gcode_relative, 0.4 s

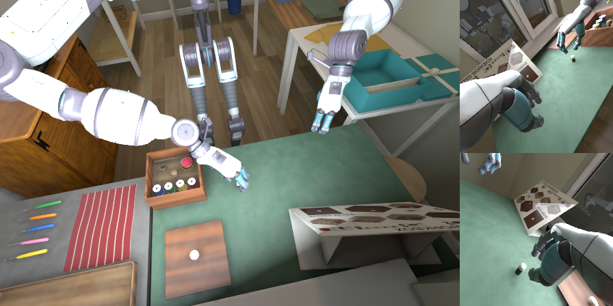R 612 -1 80, 15 15 -98, 69 69 21, 30, tips 22 33 153, 33 83 155, 9 84 155. L 486 339 164, 0 0 -100, -91 42 0, 28, tips 21 -34 153, 34 -82 155, 9 -82 155. Base. Camera 939 -33 745, -56 5 -83, 18 98 -7

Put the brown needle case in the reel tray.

T1 G91 G1 X-14.0 Y12.2 Z-21.9 A0.0 B0.0 C0.0 S29.8
T2 G91 G1 X0.0 Y0.0 Z0.0 A0.0 B0.0 C0.0 S27.9
